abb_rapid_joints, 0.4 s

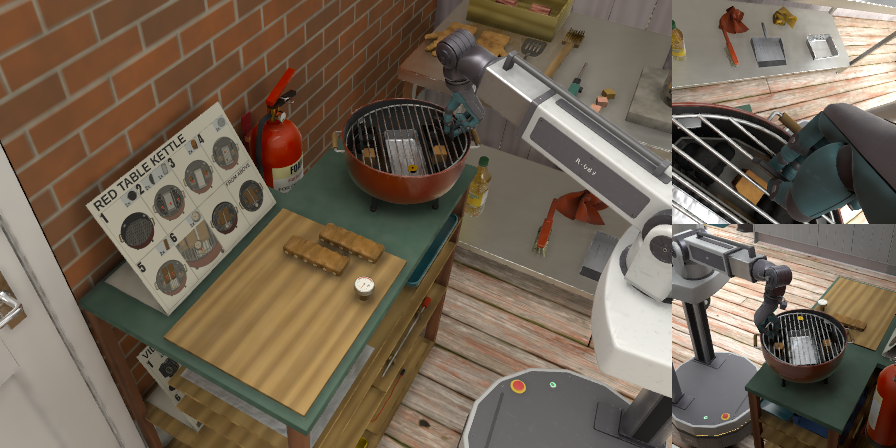R joints 24 100 107 -13 -109 122, 561 -260 1073, 32 20 -93, -80 -47 -38, 2, tips 15 39 122, 24 56 122, 6 56 122, -8 29 64, -17 30 57. Torso joints 697. Base. Camera 315 977 1981, 29 -64 -71, -91 -42 1
MoveAbsJ [23.9,100.1,107.0,-12.6,-108.6,122.1], vmax, fine, tool0;
g_MoveTo 2.2;
Set_thumb [14.8,38.9,121.8];
Set_index [23.8,56.2,121.5];
Set_middle [5.8,56.0,122.4];
Set_ring [-7.8,28.9,64.1];
Set_little [-17.1,30.4,56.6];
Set_torso [697.5];
Set_base [0.0,0.0,0.0];

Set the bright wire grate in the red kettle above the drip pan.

MoveAbsJ [24.1,98.3,103.4,-12.3,-106.9,122.8], vmax, fine, tool0;
g_MoveTo 0.0;
Set_thumb [16.4,64.9,108.2];
Set_index [21.9,47.1,118.5];
Set_middle [5.3,44.4,116.9];
Set_ring [-8.1,29.2,62.8];
Set_little [-16.4,30.1,58.0];
